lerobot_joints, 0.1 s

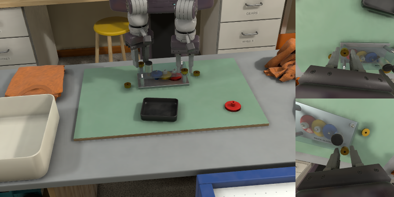R joints -20 22 40 102 -1 16 168, 367 -79 841, 0 0 -100, 55 -84 0, 32. L joints -16 32 30 96 0 22 -167, 421 84 841, 0 0 -100, -5 -100 0, 32. Torso joints 701. Base. Camera 1485 22 1493, -80 -6 -59, -4 100 -5
{"right_j1.pos": -20.0, "right_j2.pos": 21.8, "right_j3.pos": 40.4, "right_j4.pos": 101.6, "right_j5.pos": -0.8, "right_j6.pos": 16.3, "right_j7.pos": 167.6, "right_grip.pos": 34, "left_j1.pos": -16.3, "left_j2.pos": 31.9, "left_j3.pos": 30.2, "left_j4.pos": 95.7, "left_j5.pos": 0.1, "left_j6.pos": 22.3, "left_j7.pos": -166.8, "left_grip.pos": 34, "t1.pos": 700.7, "forward.pos": 0.0, "left.pos": 0.0, "turn_left.pos": 0.0}

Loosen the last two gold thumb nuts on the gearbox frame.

{"right_j1.pos": -19.9, "right_j2.pos": 21.7, "right_j3.pos": 40.4, "right_j4.pos": 101.7, "right_j5.pos": -0.7, "right_j6.pos": 16.3, "right_j7.pos": 167.4, "right_grip.pos": 11, "left_j1.pos": -16.3, "left_j2.pos": 31.9, "left_j3.pos": 30.2, "left_j4.pos": 95.7, "left_j5.pos": 0.2, "left_j6.pos": 22.4, "left_j7.pos": -166.9, "left_grip.pos": 11, "t1.pos": 700.7, "forward.pos": -0.1, "left.pos": 0.1, "turn_left.pos": 0.0}
